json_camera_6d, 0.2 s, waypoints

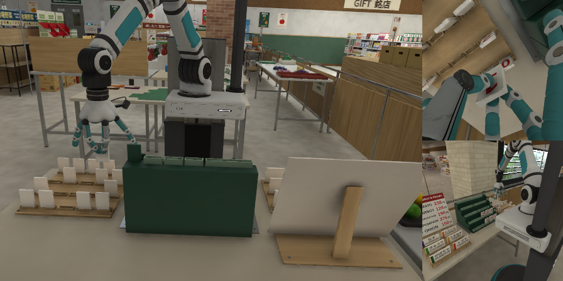R -325 22 923, -5 94 33, 0 33 -94, 5, tips 0 -11 146, 92 -30 144, 7 8 147, -6 8 147, -90 -29 145. Base. Camera 531, 4 -94 -34
{"arm": {"position": [-0.325, 0.022, 0.923], "rotation": [0.999, 0.044, 0.015, 0.000, 0.335, -0.942], "gripper": 0.005, "thumb": [0.000, -0.011, 0.146], "index": [0.092, -0.030, 0.144], "middle": [0.007, 0.008, 0.147], "ring": [-0.006, 0.008, 0.147], "little": [-0.090, -0.029, 0.145]}, "base": [0.000, 0.000, 0.000]}

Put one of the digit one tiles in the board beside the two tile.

{"arm": {"position": [-0.274, 0.012, 0.939], "rotation": [0.999, 0.038, 0.014, 0.000, 0.340, -0.941], "gripper": 0.000, "thumb": [0.000, -0.001, 0.141], "index": [0.090, -0.030, 0.144], "middle": [0.001, 0.001, 0.142], "ring": [-0.001, 0.001, 0.142], "little": [-0.089, -0.029, 0.145]}, "base": [0.000, 0.000, 0.000]}
